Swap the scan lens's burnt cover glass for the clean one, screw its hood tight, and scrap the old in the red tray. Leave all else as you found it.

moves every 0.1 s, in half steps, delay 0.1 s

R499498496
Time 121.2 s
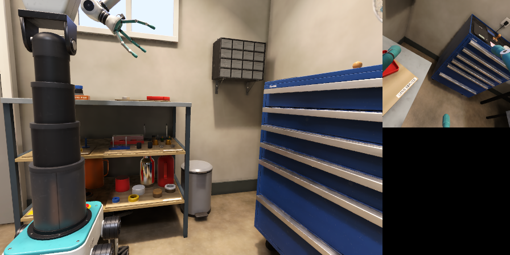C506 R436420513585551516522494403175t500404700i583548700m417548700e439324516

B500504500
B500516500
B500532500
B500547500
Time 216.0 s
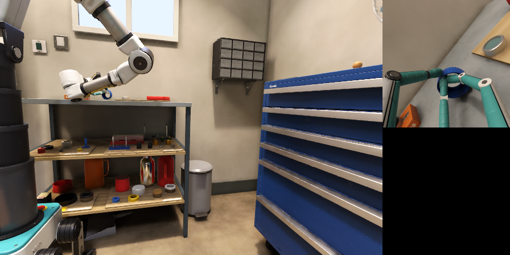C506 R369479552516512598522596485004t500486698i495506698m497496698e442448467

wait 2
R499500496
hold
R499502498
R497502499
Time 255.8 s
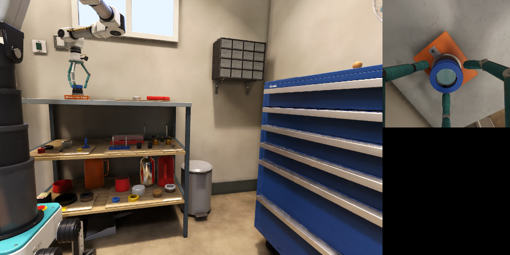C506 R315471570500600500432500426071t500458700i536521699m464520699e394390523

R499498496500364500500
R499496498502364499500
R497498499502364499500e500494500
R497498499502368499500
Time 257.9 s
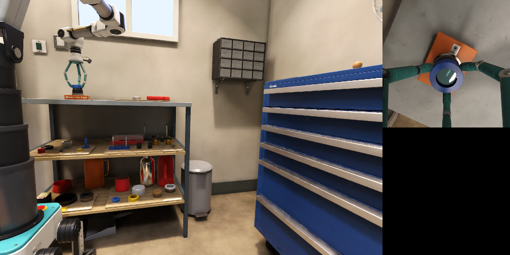C506 R315471570500600500518500402054t500467698i530517699m472518699e394389523

R499498496500644500500e500506500
R499498496500644500500
R499498496500644500500
R499498496500644500500
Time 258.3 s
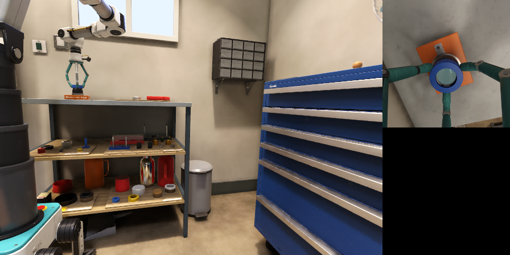C506 R315471570500600500441500420054t500467698i529517699m472517699e394390523

R499498496500644500500e497510499
R499498496500644500500
R499498496500644500500
R499498496500644500500e499510498
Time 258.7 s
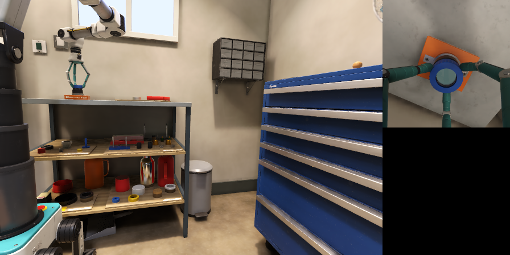C506 R315471570500600500401500488054t500467698i529517699m471517699e394391523

R497498499500644500500
R497498497500644500500
R497498497500644500500e499510498
R499498496500644500500m525483492
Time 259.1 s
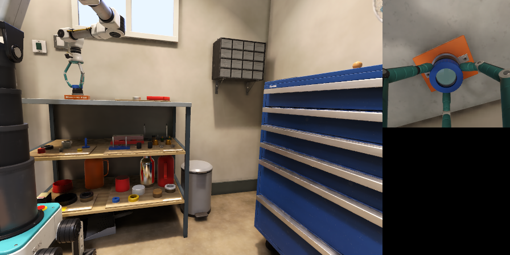C506 R315471570500600500423500564054t500467698i529517699m471517699e394393523

R499498498500644500500e500506500
R499498498500644500500
R499498498500644500500
R499498496500640500500e499512498
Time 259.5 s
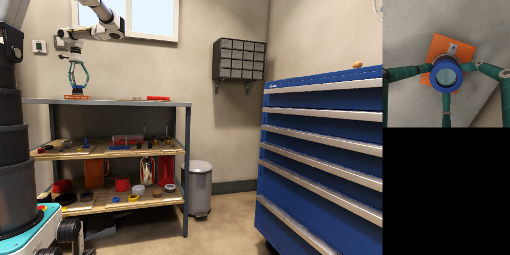C506 R315471570500600500494500600054t500467698i529517699m471517699e394395522

R497498497500620500500
R499498496500594500500
R499498496500558500500
hold
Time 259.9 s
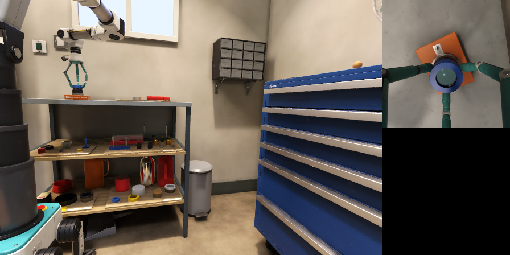C506 R315471570500600500561500579054t500467698i529517699m471517699e394396522

hold
hold
hold
R497496499500496500500t500514497i480489494m519487494
R497496499500494500500t500505499i493496499m506496499
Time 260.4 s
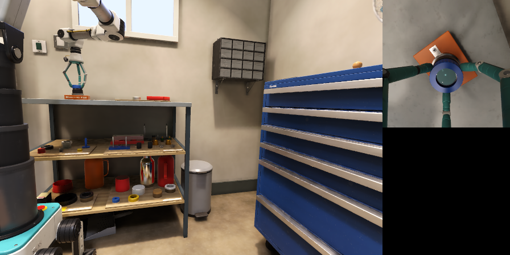C506 R315471570500600500570500571054t500467698i529517699m471517699e394397522

R499496498500490500500t500499500i501500500m499500500
R499496496500482500500t500499500i501500500m499501500
R499498496500446500500t500498500i502501500
R499498498500406500500t500498500i502501500m499501500e501488502
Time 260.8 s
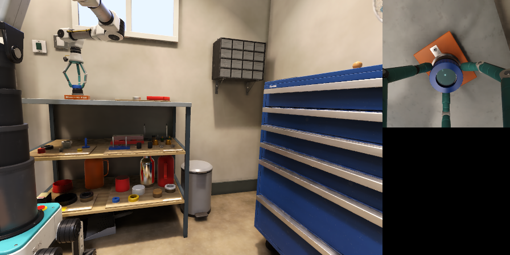C506 R315471570500600500567500575058t500465699i531518699m469518699e394397522

R499498498500374500500t500495500i505502500m495503500
R499496498500362500500m494504500
R499498496500358500500t500496501m496502500
R497496499500356500500e500490500
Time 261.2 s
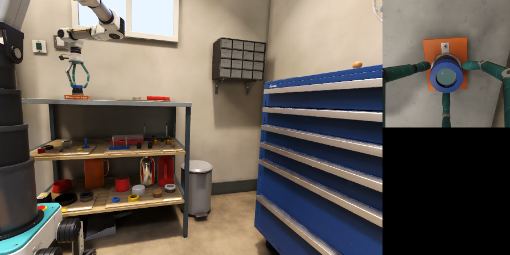C506 R315471570500600500513500599068t500460699i535520699m465520699e394395522

R497498499500356500500
R497496499500356500500e498486501
R499498496500356500500
R499498496500356500500
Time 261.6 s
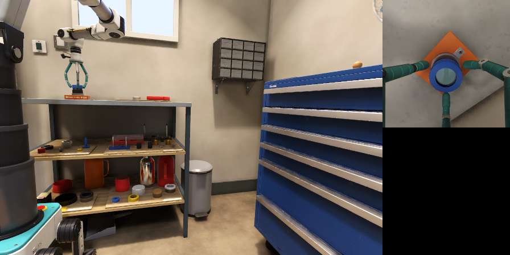C506 R315471570500600500436500577071t500458699i536521699m463521699e394393523

R499498496500356500500e499488503
R499498496500356500500
R499498498502356499500
R499496498502356499500
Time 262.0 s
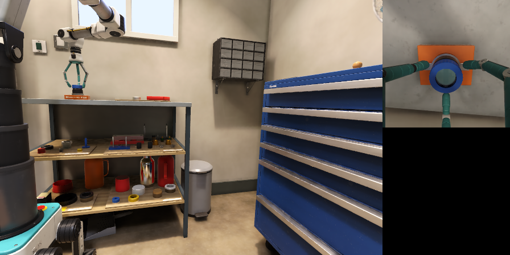C506 R315471570500600500400500506071t500458699i536521699m463521699e394391523

R499498498502356499500e500494500
R499498498500358500500
R499498496499358498500
R499498496499356498500e494490502
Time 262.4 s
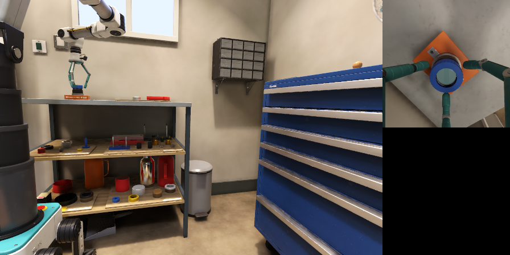C506 R315471570500600500427500432071t500458699i536521699m463521699e394390523

R497498497500356500500
R497496499500356500500
R497496499500356500500
R499498498500360500500e498492501
